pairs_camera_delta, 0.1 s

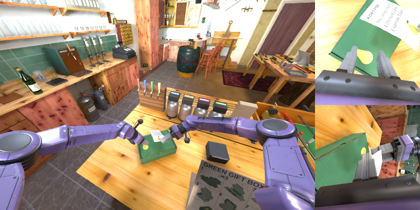R 36 222 660, -82 55 13, -49 -58 -65, 0. L -85 238 701, 44 52 74, 67 36 -65, 47. Base. Camera 766, 0 -78 -63

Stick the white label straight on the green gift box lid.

R: position x=-20 y=+27 z=+27 rotation rx=+0.0 ry=-1.0 rz=-2.7 | L: position x=+15 y=-8 z=+6 rotation rx=+1.0 ry=+6.6 rz=+11.7 | base forward=+0 left=+0 turn_left=+0.0
